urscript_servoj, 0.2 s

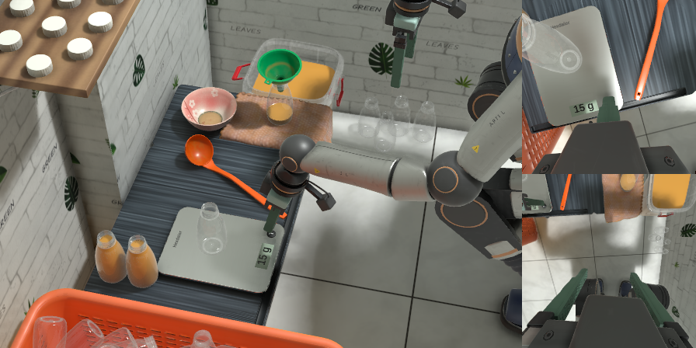R joints 70 2 -84 96 71 -97 91, 342 59 558, 0 0 -100, 0 -100 0, 80. L joints 25 29 -31 62 35 -63 9, 504 335 324, 24 1 -97, -3 -100 -1, 0. Torso joints 30. Camera 105 1316 1647, 26 -62 -74, -93 -38 -1
servoj([1.2237, 0.0426, -1.4617, 1.6699, 1.2325, -1.6928, 1.5867]) # right
rq_move(0) # right
servoj([0.4445, 0.5126, -0.5324, 1.0901, 0.6126, -1.0982, 0.1551]) # left
rq_move(255) # left
set_torso([0.030])

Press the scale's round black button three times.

servoj([0.4289, 0.5499, -0.5191, 1.1951, 0.6194, -1.1680, 0.1887]) # left
rq_move(128) # left
